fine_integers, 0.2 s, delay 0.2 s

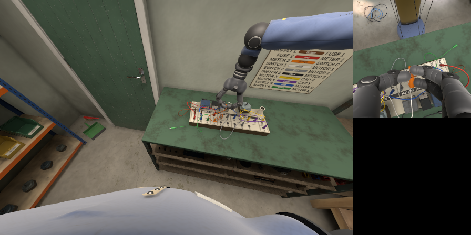R 657 -176 242, -27 9 -96, 32 95 0, 1, tips 0 -14 159, 15 4 160, -15 14 160. Base. Camera 131 12 754, 60 12 -79, 19 -98 0
65654,-17636,24159,-4649,-28137,-645,80,0,-1426,15859,1517,412,16008,-1517,1395,16008,0,0,0

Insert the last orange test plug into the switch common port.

67025,-20313,23788,-12364,-22048,-3678,0,0,-885,15534,1517,-24,15778,-1517,830,15730,2,1,3
